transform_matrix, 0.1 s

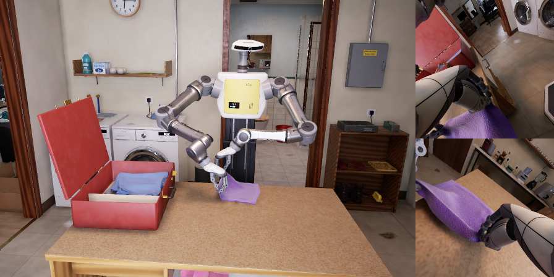R 643 -106 54, 0 2 -100, 8 100 2, 0, tips 19 50 132, 26 63 136, 5 61 135, -11 56 132. L 440 -94 78, 0 0 -100, -3 100 0, 0, tips 18 -46 133, 26 -59 135, 7 -62 136, -11 -55 132. Base. Camera 2147 -31 729, -96 -8 -27, -9 100 1
right matrix: -0.997 0.079 -0.004 0.643 0.078 0.997 0.024 -0.106 0.006 0.024 -1.000 0.054; gripper: 0.000; thumb: 0.019 0.050 0.132; index: 0.026 0.063 0.136; middle: 0.005 0.061 0.135; ring: -0.011 0.056 0.132
left matrix: -0.999 -0.034 -0.003 0.440 -0.034 0.999 0.004 -0.094 0.003 0.005 -1.000 0.078; gripper: 0.000; thumb: 0.018 -0.046 0.133; index: 0.026 -0.059 0.135; middle: 0.007 -0.062 0.136; ring: -0.011 -0.055 0.132
base: 0.000 0.000 0.000

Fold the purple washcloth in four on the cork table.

right matrix: -0.997 0.078 -0.005 0.644 0.078 0.997 0.020 -0.095 0.006 0.019 -1.000 0.070; thumb: 0.023 0.083 0.112; index: 0.021 0.037 0.124; middle: 0.006 0.049 0.129
left matrix: -0.999 -0.033 -0.003 0.439 -0.033 0.999 0.005 -0.084 0.003 0.006 -1.000 0.091; thumb: 0.023 -0.083 0.111; index: 0.020 -0.037 0.124; middle: 0.005 -0.048 0.129
